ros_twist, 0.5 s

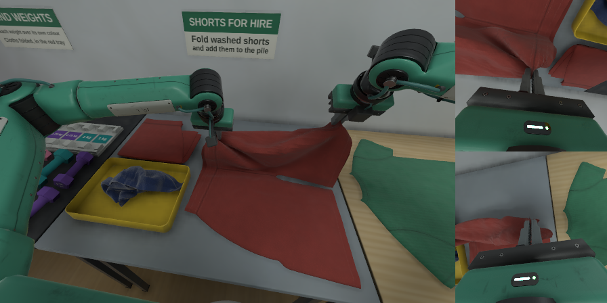R 602 -219 1060, 49 0 -87, 1 -100 1, 3. L 599 117 971, 41 0 -91, -2 100 -1, 4. Base. Head 9 43. Camera 137 12 1344, 72 11 -69, 15 -99 0

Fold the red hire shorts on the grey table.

right_twist: {linear: {x: -0.017, y: -0.002, z: 0.001}, angular: {x: 0.00, y: 0.00, z: 0.00}}
right_gripper: {position: 0.001}
left_twist: {linear: {x: -0.010, y: -0.001, z: 0.000}, angular: {x: 0.00, y: 0.00, z: 0.00}}
left_gripper: {position: 0.002}
cmd_vel: {linear: {x: 0.000, y: 0.000}, angular: {z: 0.000}}
head: {pan: 0.00, tilt: 0.00}
